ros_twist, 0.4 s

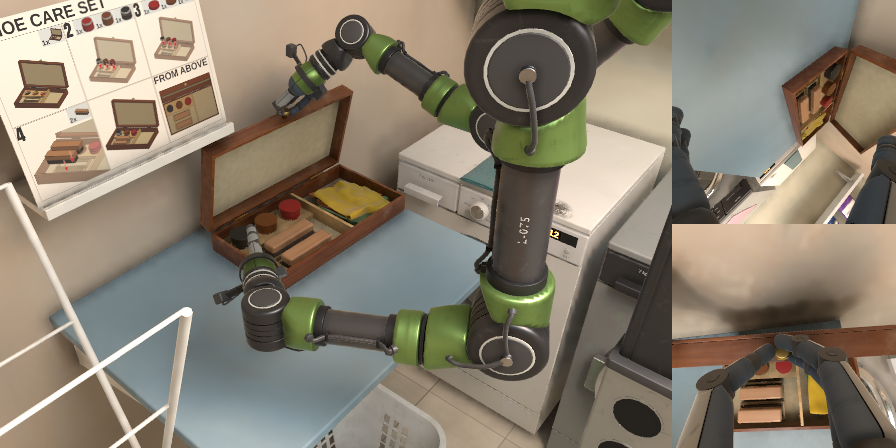R 770 -113 1181, 63 -1 -78, -2 -100 0, 6, tips 0 -18 144, 12 -1 144, -12 11 147. L 504 213 1032, 45 -54 -71, 69 -29 66, 126, tips 0 103 127, 12 -101 129, -12 -100 130. Base. Camera -179 808 1815, 53 -61 -59, -75 -66 -1

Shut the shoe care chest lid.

right_twist: {linear: {x: -0.026, y: 0.001, z: -0.004}, angular: {x: 0.00, y: 0.00, z: 0.00}}
right_gripper: {position: 0.000}
right_thumb: {thumb_x: 0.000, thumb_y: 0.000, thumb_z: 0.000}
right_index: {index_x: 0.000, index_y: 0.000, index_z: 0.000}
right_middle: {middle_x: 0.000, middle_y: 0.000, middle_z: 0.000}
left_twist: {linear: {x: 0.000, y: 0.000, z: 0.000}, angular: {x: 0.00, y: 0.00, z: 0.00}}
left_gripper: {position: 0.126}
left_thumb: {thumb_x: 0.000, thumb_y: 0.000, thumb_z: 0.000}
left_index: {index_x: 0.000, index_y: 0.000, index_z: 0.000}
left_middle: {middle_x: 0.000, middle_y: 0.000, middle_z: 0.000}
cmd_vel: {linear: {x: 0.000, y: 0.000}, angular: {z: 0.000}}
